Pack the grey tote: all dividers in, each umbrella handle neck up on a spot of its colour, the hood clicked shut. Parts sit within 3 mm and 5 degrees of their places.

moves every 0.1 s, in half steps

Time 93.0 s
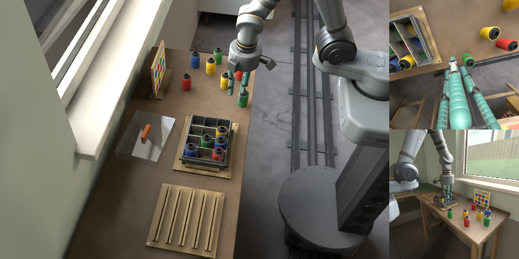C551 R541731480499600500466500594034e577610478

R547512578500500496500
R533522553
R519528528
R507520511
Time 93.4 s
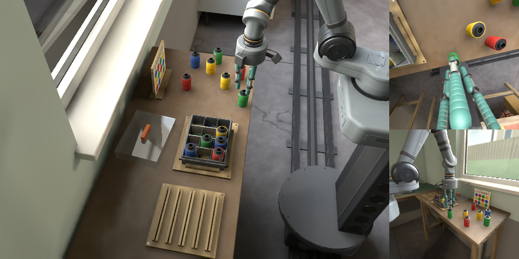C551 R549736492500600499466501594034e578611487

hold
hold
hold
R500516498502500500494
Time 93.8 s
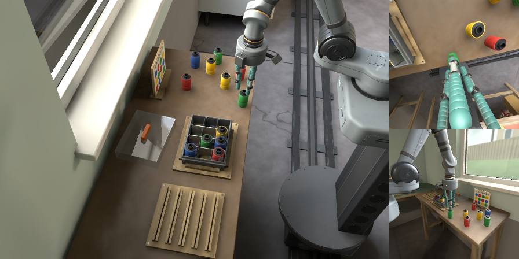C551 R549737493500600500466500594034e577611488

R500530498
R498522500
R498508500500502500480
hold
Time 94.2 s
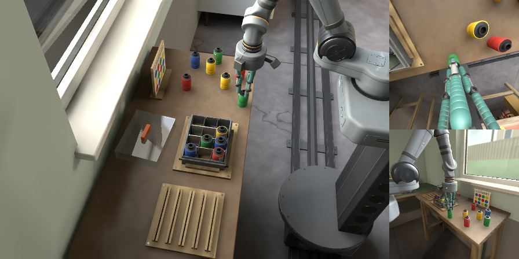C551 R549741493501600500467500594021e573613488

R500500498
hold
hold
hold
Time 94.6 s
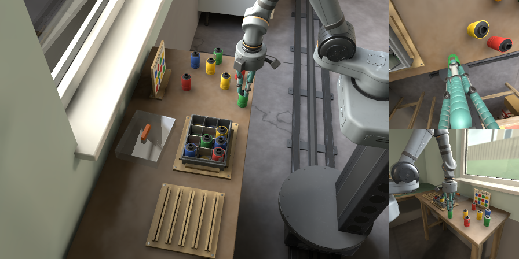C551 R549741492500600500467500594018e573613488

R500496500
R500476500
R500450500
R502424500
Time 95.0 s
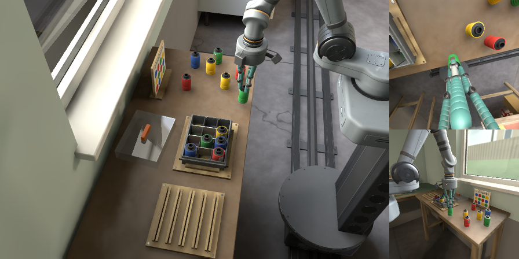C551 R549733492500600500467500594018e578610486

R500408498
R482412482
R462428461
R441458443
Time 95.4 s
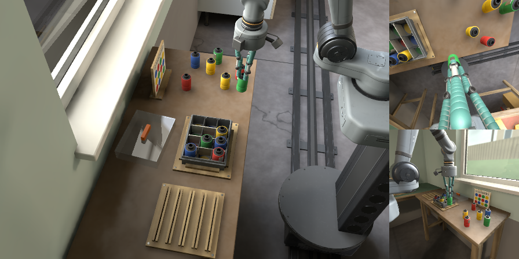C551 R544716487500600500467500594018e590605482

R428484432
R425498426
R425502424
R425500426
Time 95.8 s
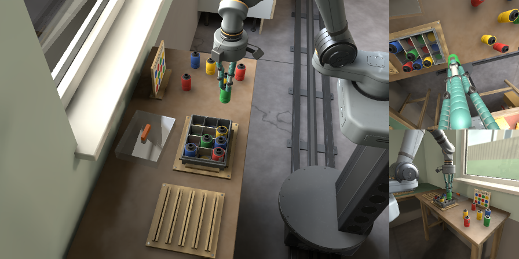C551 R527715471501600501467500594018e578609473

R425500428
R425500428
R427502428
R432514432
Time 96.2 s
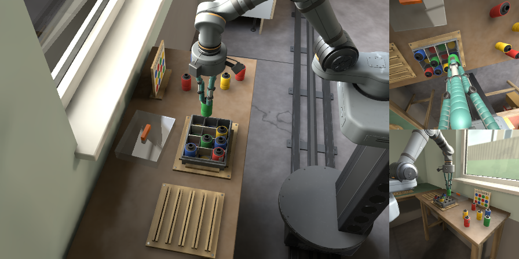C551 R511716455501600501467500594018e565616464

R438526441
R463538465
R487542489
R500526500
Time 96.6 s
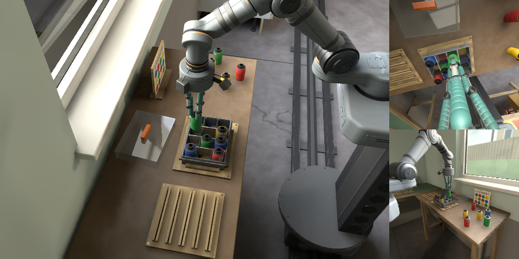C551 R505724449501600501467500594018e556623458

R502508502498500502500
hold
hold
R500508500502498502500
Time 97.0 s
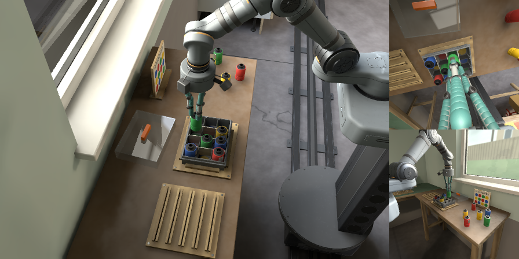C551 R505724449500600500467500594017e557623458

R502520500502498504500
R502536500502500502500
R500548500
R498548500
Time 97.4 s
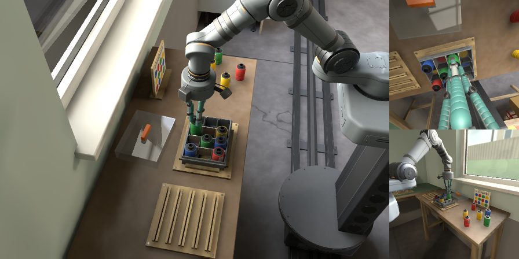C551 R505733449499600502467498594018e554625457

R500540500
R502524500500500502500
R500510500500500502510
R500502500500500500506
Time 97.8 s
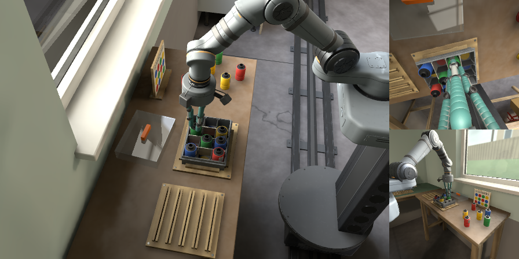C551 R505738449498600502467498594023e552627457

hold
hold
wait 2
R500478500
R499458508
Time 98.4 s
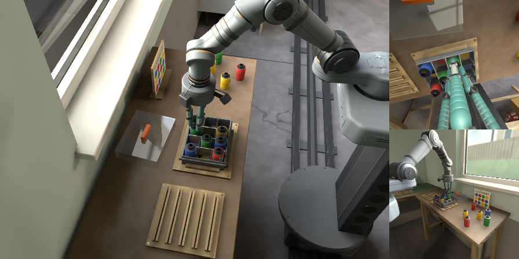C551 R505736449499600502467498594024e553626457

R495460539
R490474571
R484490592
R485500598
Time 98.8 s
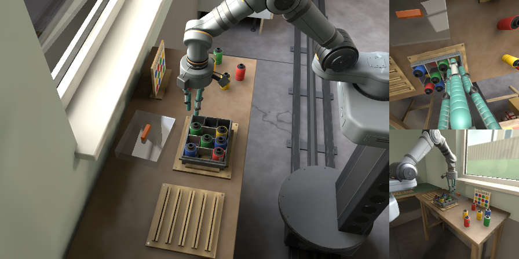C551 R503730462498600501467498594024e555624465

R487504598500500498500
R487504596500500498510
R487506598
R487506598500500500500
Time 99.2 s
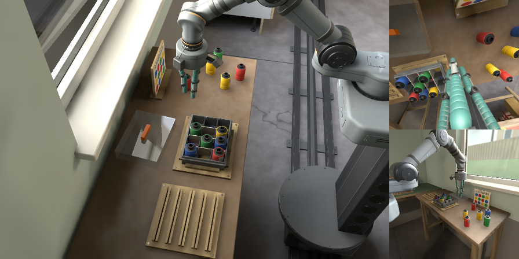C551 R500730483500600501467499594030e552628478

R487504598
R487504596
R486508594500500500500
R486514588
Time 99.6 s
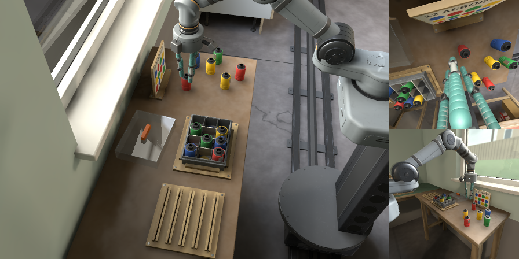C551 R497732504500600500466500594034e550635491

R490522563500500500500
R495528533
R497518510
R498506502
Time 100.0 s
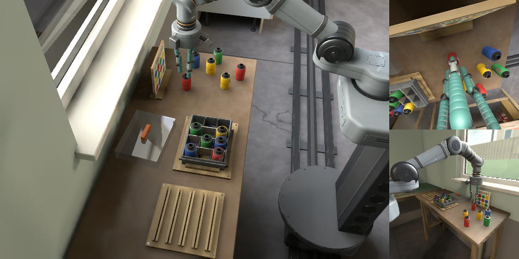C551 R496737513500600500466500594034e548641497

hold
hold
R500516500500500500494
R500528498
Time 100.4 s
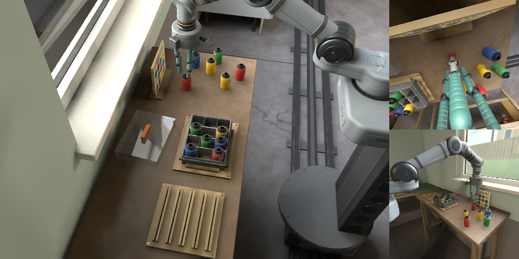C551 R496738514500600500466500594033e548641497

R500524498
R500508500500500500481
R500500498
R500500498
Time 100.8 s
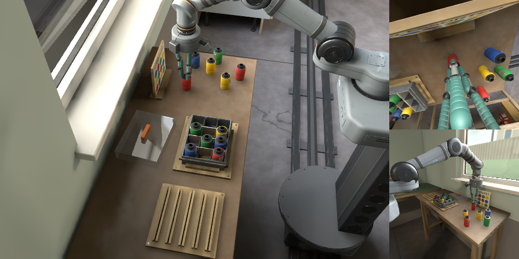C551 R495741513500600500466500594019e547643497

hold
hold
hold
R500496500
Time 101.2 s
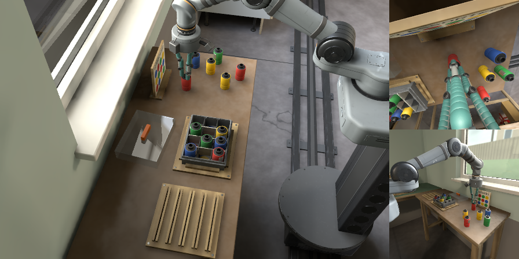C551 R495741513500600500466500594018e547643497

R500476500
R500450500
R502422500
R502404496
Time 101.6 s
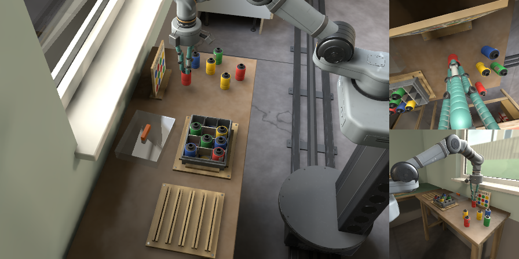C551 R496731513500600500466500594018e549638497

R503410472
R505430441
R506462415
R509486399
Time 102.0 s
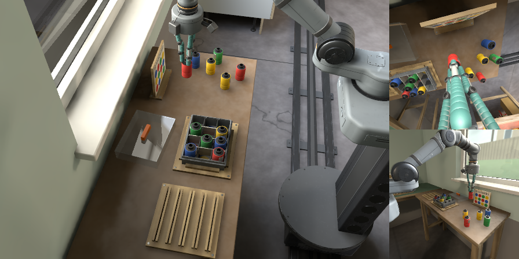C551 R497715502500600500466500594018e553630489

R511498395
R511500395
R511500395
R510500393
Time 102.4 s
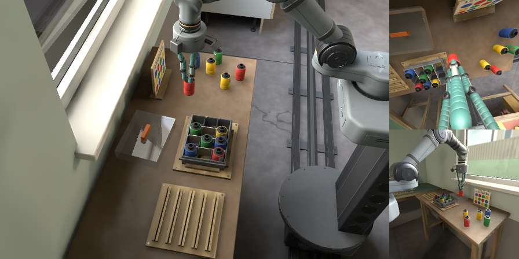C551 R499715479500600500466500594018e555624476

R510500393
R511500395
R509500397498500500500
R509502397
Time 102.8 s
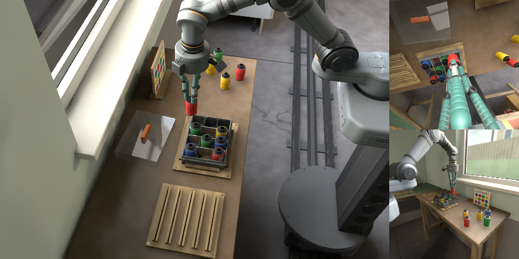C551 R501715456500600500467500594018e557622462

R509512403
R508524415
R505538447
R502542482
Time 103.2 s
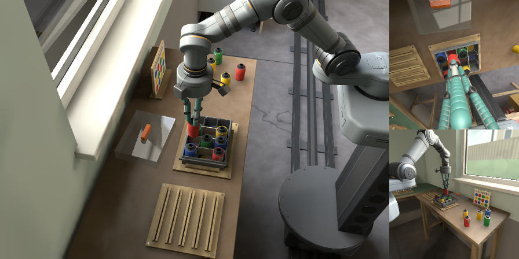C551 R503720438500600501466499594018e556624452

R500528500
hold
hold
hold
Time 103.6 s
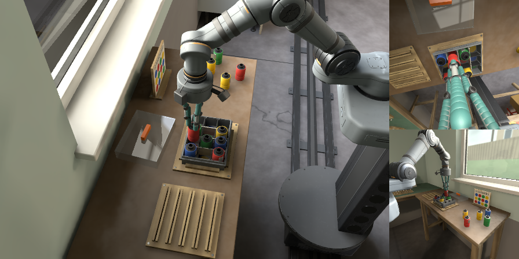C551 R503724438500600500466500594018e555625452

R500510502
R500520502
R500536500
R500548500
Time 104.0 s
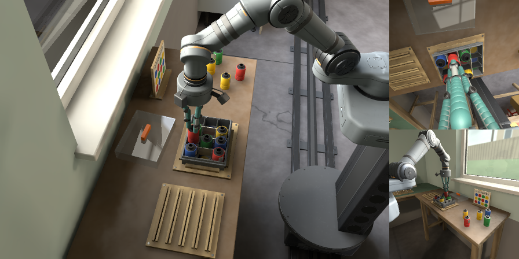C551 R503728438500600500467500594018e553627451

R498548500
R498540500
R500524500
R502510500500500502510
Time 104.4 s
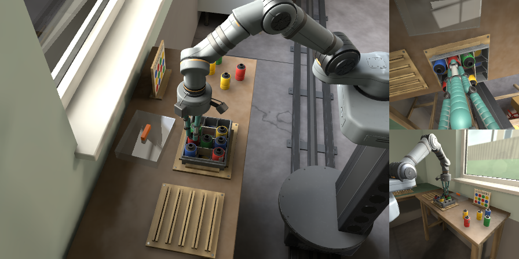C551 R503737438500600500466500594018e550630451

R500502500500500500506
hold
hold
hold
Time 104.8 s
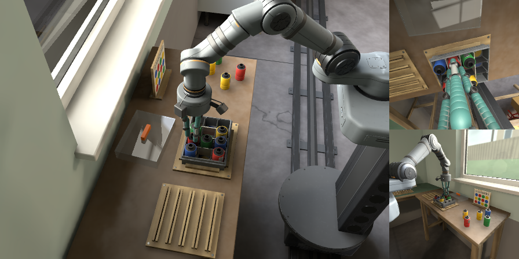C551 R503737438500600500466500594024e550631451

hold
R502476502
R505454512
R518460545
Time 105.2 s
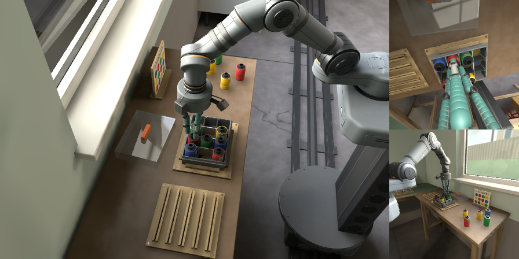C551 R503732439500600500466500594024e552628452

R531478578
R537494595500500500500
R537502597
R539504595
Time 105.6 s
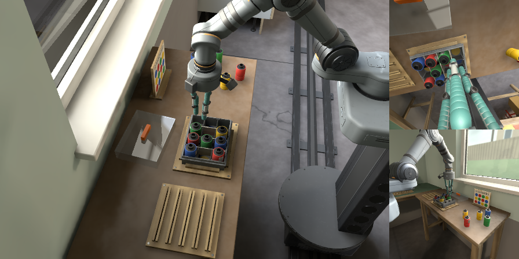C551 R510730455500600500466500594024e559621464

R539504597502500500510
R539504599
R539504597
R537504597
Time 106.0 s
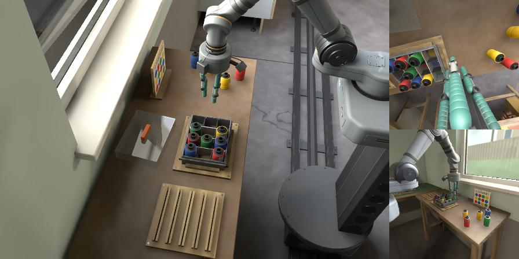C551 R519731479499600500466500594034e564617477

R537504599
R539504597
R539504597
R537506595
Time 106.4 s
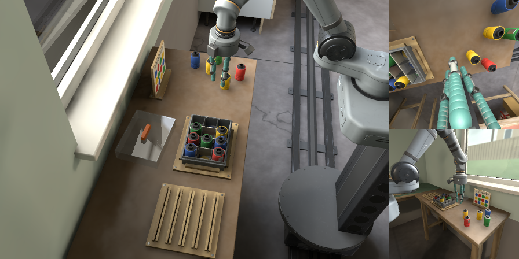C551 R528732501499600500466500594034e569616491

R536510591
R526520566
R513528537
R505520514
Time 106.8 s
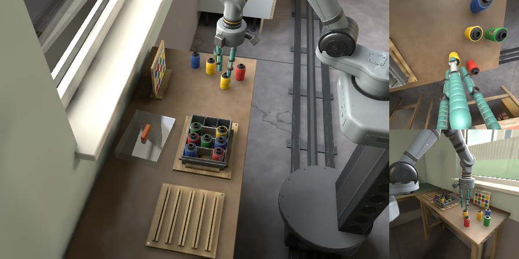C551 R533735515499600499466500594034e571618501

hold
R500500500
hold
hold
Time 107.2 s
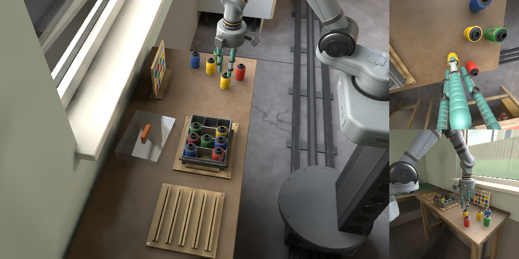C551 R534737516500600500466500594034e570618501

hold
R500516500500500500494
R500530498
R500524498
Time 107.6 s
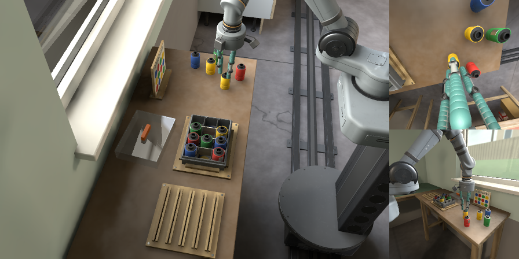C551 R533740516500600500466500594028e569620502

R500508500500502500482
R500500500
R500500498500500500500
hold
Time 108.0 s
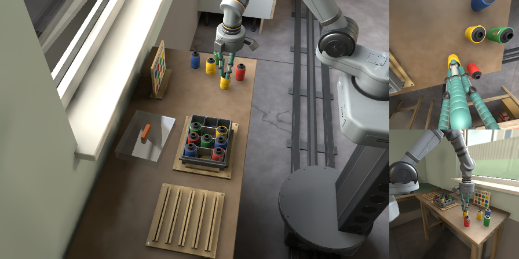C551 R533741516500600500467500594018e568621502

hold
hold
R502496500
R502474500
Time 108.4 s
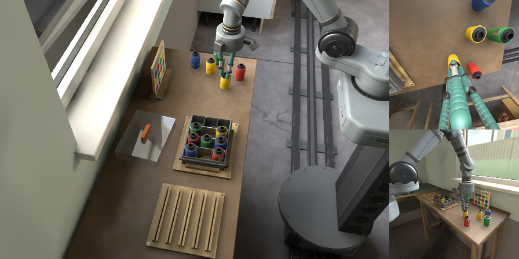C551 R533741515500600500467500594018e568620502

R500446500
R500416500
R499402494
R493414466
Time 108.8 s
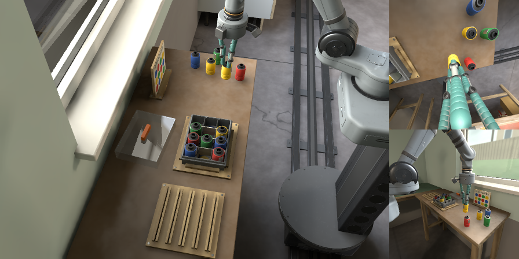C551 R533724515499600500467500594018e577613498

R484436433
R476466408
R472488394
R474498392
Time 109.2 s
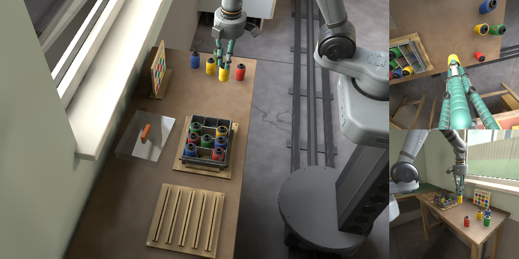C551 R529715497500600501467499594018e578610486

R474500392
R474500392
R474500392
R474502392
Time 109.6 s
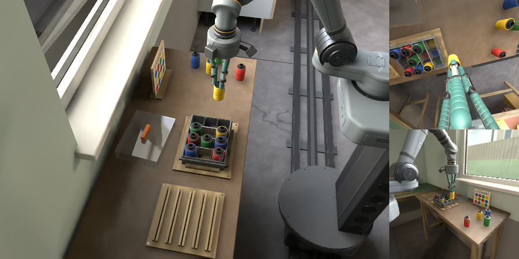C551 R523715473500600501467499594018e574611473

R474500392
R474500394
R474500394
R474500394
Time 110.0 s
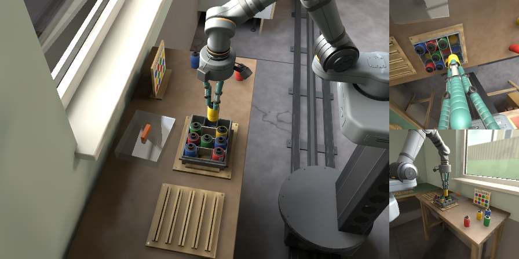C551 R518715450500600501467499594018e569613460

R474502394
R475510398
R478522408
R487538443
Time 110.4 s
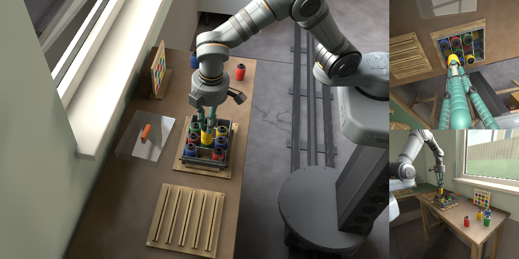C551 R513718427501600501467499594018e563619446

R494544480
R498530502
hold
R500500502498500500500
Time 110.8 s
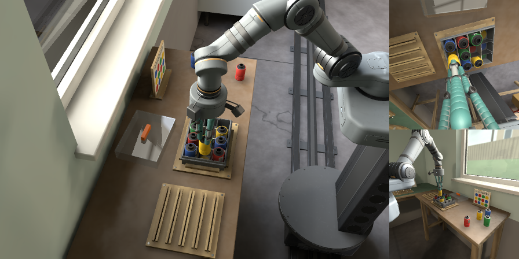C551 R512724425500600501467499594018e560622444

hold
hold
R502510502502500502500
R502520500502500504500
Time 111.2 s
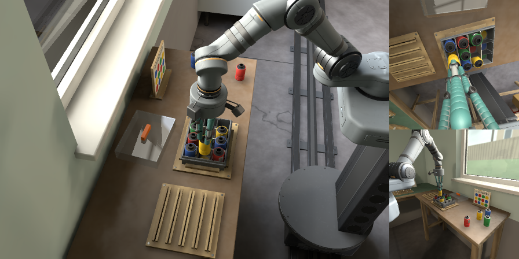C551 R512724425500600500467500594018e560622444

R502536498502500504500
R500548500
R498550500
R500542500
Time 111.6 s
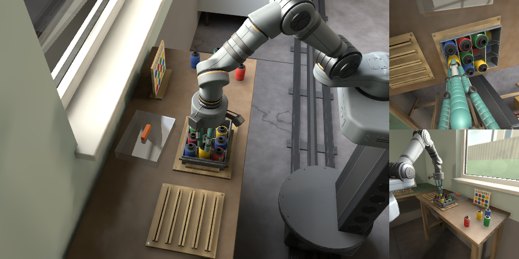C551 R512734425498600502467498594018e557625442

R500524500
R500508500500500500510
R500502500500500500506
hold
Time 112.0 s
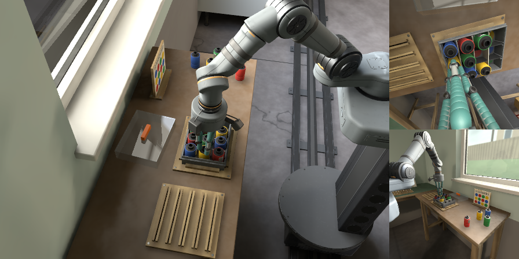C551 R512738425498600502467498594022e556626441

hold
hold
hold
R502476502
R505452510
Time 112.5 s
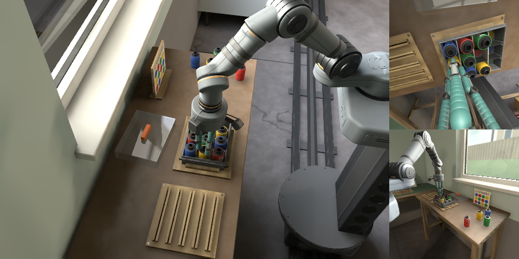C551 R512736425498600502467498594024e557625442

R516456545
R528476582
R533492599
R537500601500500498500
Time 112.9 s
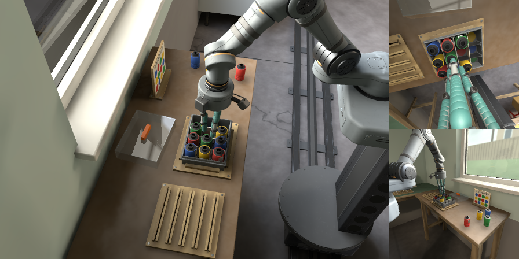C551 R517729440497600501467498594024e563618452

R537502601
R537504601500500498500
R537504603
R535504603500500498510
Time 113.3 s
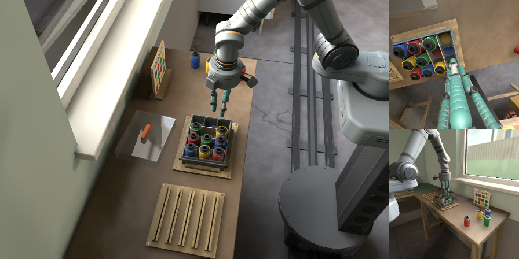C551 R526730462498600501467499594024e568614467

R535502601
R537502601
R537504603
R537504603
